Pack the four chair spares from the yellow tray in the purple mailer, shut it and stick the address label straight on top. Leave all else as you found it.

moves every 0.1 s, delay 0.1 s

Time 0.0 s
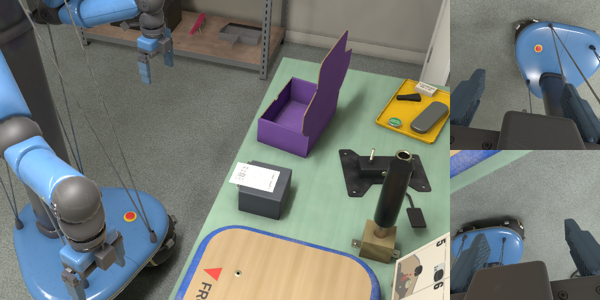C543 R439717391500600500445500416094e392681452 L449724573500600500445500416094e376684599

hold
B501502500
B505508499
B510517497
B514526496
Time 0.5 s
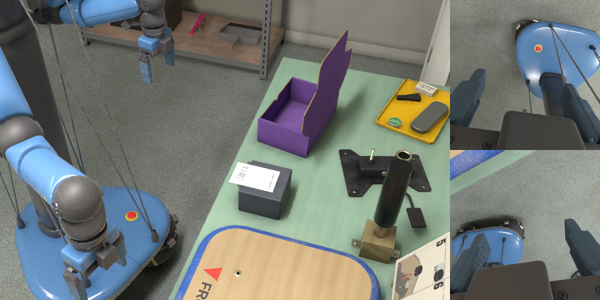C543 R441717392501600500445500416094e395681454 L452723574501600500445501416094e380684601

B518533495
B523540494
B527546492
B529550492
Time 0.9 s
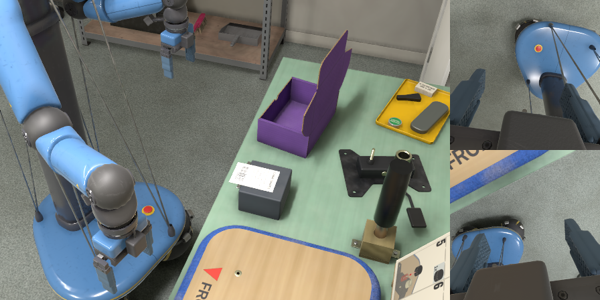C543 R454717400500600500444500417094e406681460 L468724580500600500444500417094e393684607

B530553491
B532556491
B533558491
B534559491
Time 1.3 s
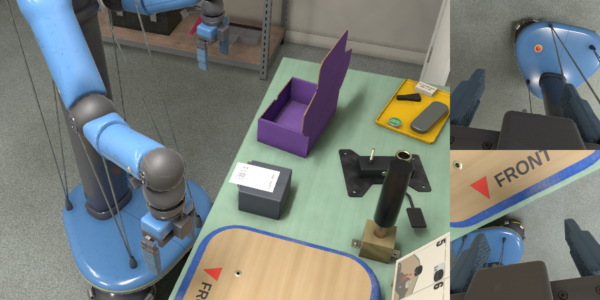C543 R474717410500600500442500419094e427681471 L494724590500600500442500419094e419684619

B533558490
B532556491
B530552492
B528548492
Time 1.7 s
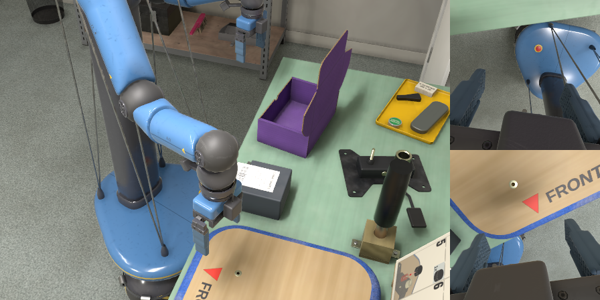C543 R497717421500600500439500421094e452681483 L521724600500600500439500421094e447684631

B525543493
B521538494
B517530495
B513523496
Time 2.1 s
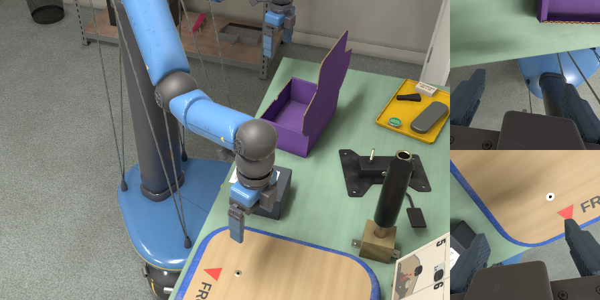C543 R513717427500600500438500422094e470681492 L541724607500600500438500422094e469684639

B508514498
B503506499
hold
hold
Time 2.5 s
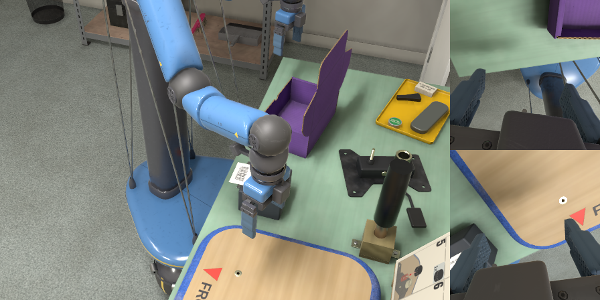C543 R518717429500600500437500422094e477681495 L547724609500600500437500422094e477684642

hold
hold
hold
L515502499501506498472
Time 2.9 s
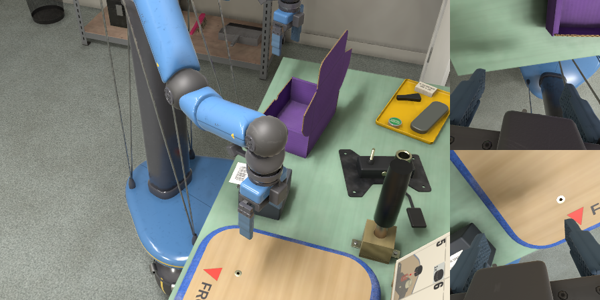C543 R517717429500600500437500422094e477681495 L546724608500600500437500422094e477684642

L530503496502512494500
L544503494503517492500
L552503494504521492500
L556502494504522493500
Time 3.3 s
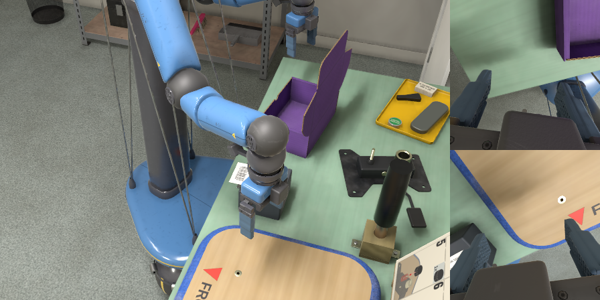C543 R517717429500600500437500422094e477681495 L561725607509600502423508437073e484689638

L557502494504523494500
L556501494503523496500
L555500493503522498500
L554501491504522499500
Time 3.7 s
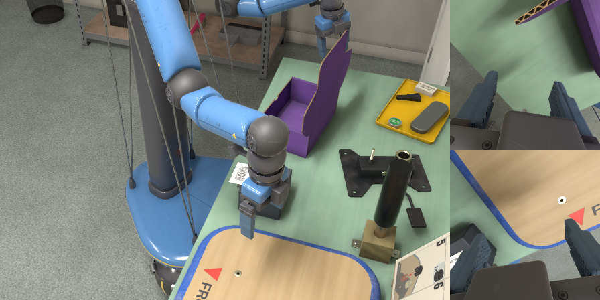C543 R517717429500600500437500422094e477681495 L586726604517599503407517467066e503695628

L553503489504522500500
L552505486505521500500
L551506484506521500500
L549508480506521500500
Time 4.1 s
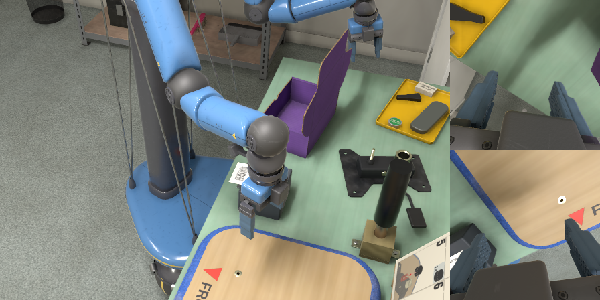C543 R517717429500600500437500422094e477681495 L610728599517598504401517501066e525696620

L546511476507520499500
L544514472507519499500
L542515470508518498500
L541516468508518497500
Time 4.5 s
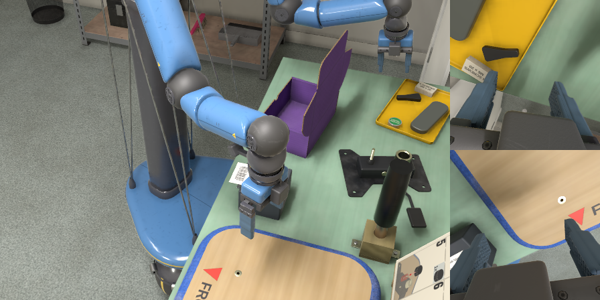C543 R517717429500600500437500422094e477681495 L630733588519598509406515532066e544692612

L539517467508518497500
L538517466508517497500
L536517467507517496500
L530514472506514496500
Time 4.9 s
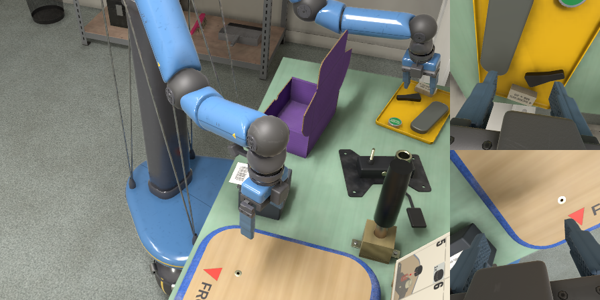C543 R517717429500600500437500422094e477681495 L648740573526595516419513557066e560684602

L521510479505510497500
L511505488502506498500
L502502496
hold
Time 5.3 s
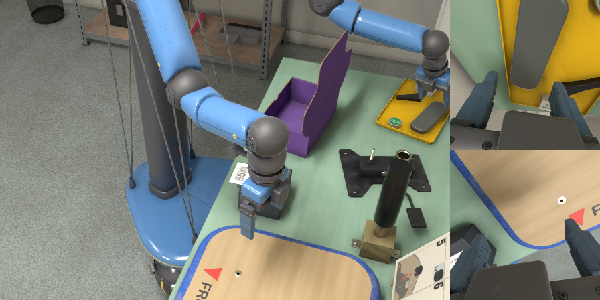C543 R517717429500600500437500422094e477681495 L656744566531593518428511568066e569675594

hold
hold
hold
hold
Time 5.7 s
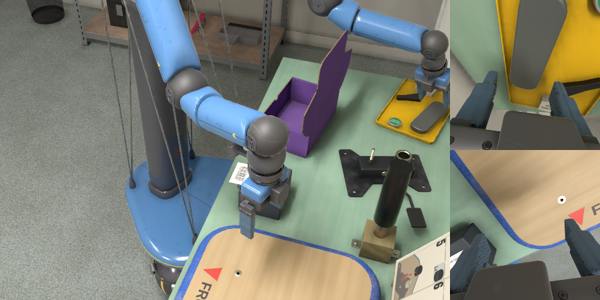C543 R517717429500600500437500422094e477680495 L656744566532593517428512568066e568676594

hold
L499500500
hold
hold
hold
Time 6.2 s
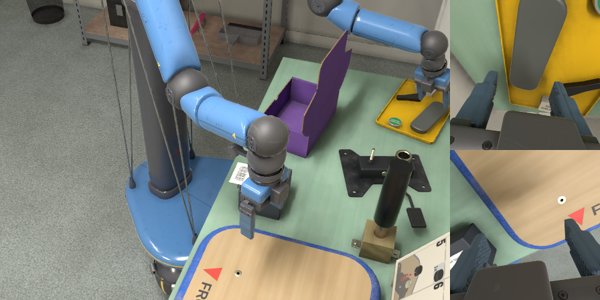C543 R517717429500600500437500422094e477680495 L656744566532593517428512568066e568676594

L501509501500500500497
L501519501
L501523502
L502524502
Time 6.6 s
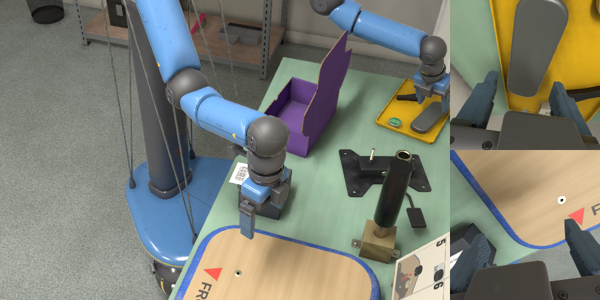C543 R517717429500600500437500422094e477680495 L656750566531593517428512568063e570675594

L503521502
L504516502
L503509502500500500500
hold
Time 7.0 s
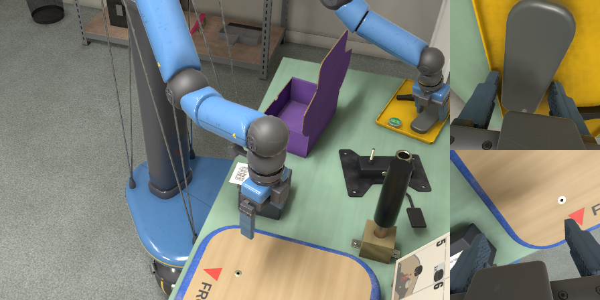C543 R517717429500600500437500422094e477681495 L657758567532593517428512568063e575669591

hold
L500499500500500500485
hold
hold
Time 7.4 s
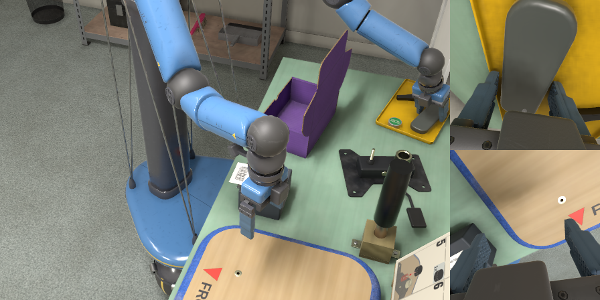C543 R517717429500600500437500422094e477680495 L658759567531593517428512568063e576668591

hold
hold
hold
L499498500
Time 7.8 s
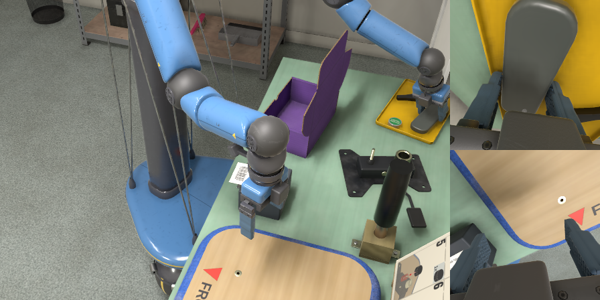C543 R517717429500600500437500422094e477680495 L658759567531593517428512568056e576668591

L500490500
L500481500
L500475500
L499474500
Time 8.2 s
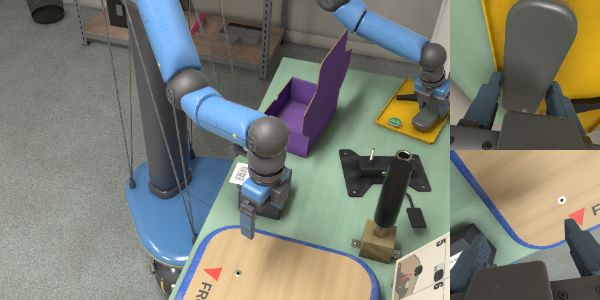C543 R517717429500600500437500422094e477680495 L658753567531593517428512568056e573671593

L499482500
hold
hold
L501500500
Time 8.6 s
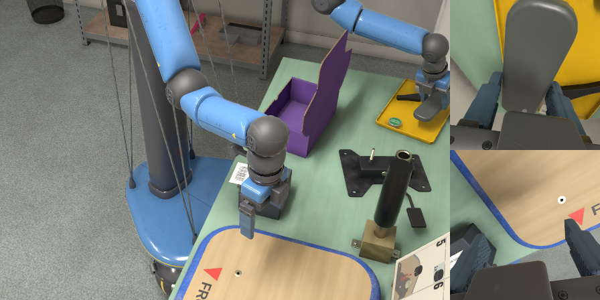C543 R517717429500600500437500422094e477680495 L657747567531593517428512568056e570674594

L499499502500500500504
L491495510
L482491520
L473488529499499500500
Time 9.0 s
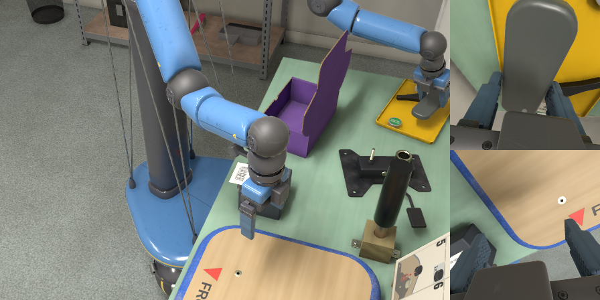C543 R518717429500600500437500422094e477680495 L655746570531593517428512568056e568676596

L466486534
L463486537500499500500
L462488537499498500500
L461491536
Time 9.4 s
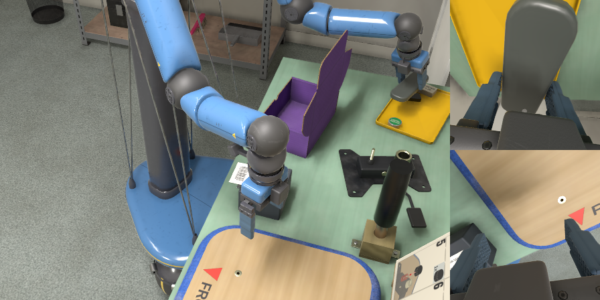C543 R517717429500600500437500422094e477680495 L640740585531594516427513567056e551689607

L460493535499499500500
L459494534498498500500
L457495532498498500500
L455495529498498500500
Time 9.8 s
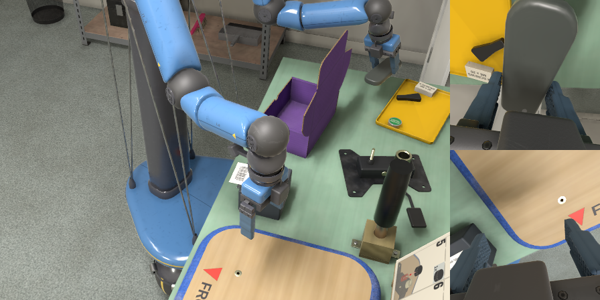C543 R517717429500600500437500422094e477680495 L622737600531594514425515565056e532695617

L453496525498498499500
L451496517497498499500
L450495508497497499500
L451493494497496499500
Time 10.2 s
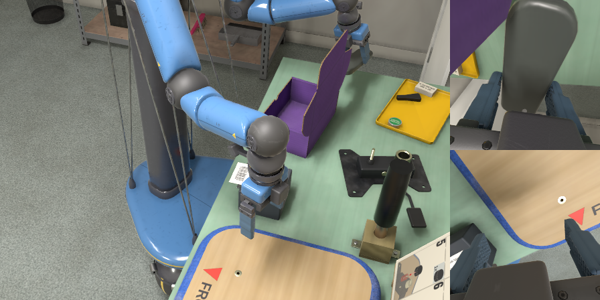C543 R517717429500600500437500422094e477680495 L601735609533594511424519562056e510696625

L453492480497496499500
L458492470497496500500
L463493463497496500500
L467494457497496499500
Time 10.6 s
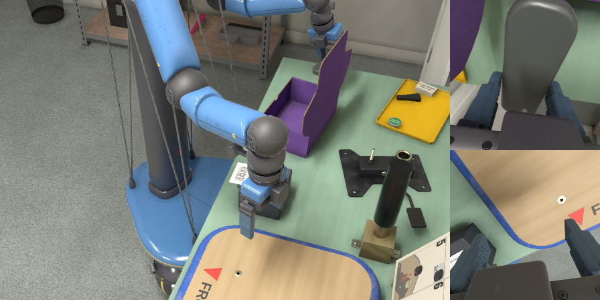C543 R517717429500600500437500422094e477680495 L581731600534594509420523556056e496693635

L471494454496496499500
L474494452496496499500
L476494450496496498500
L478494449496497498500
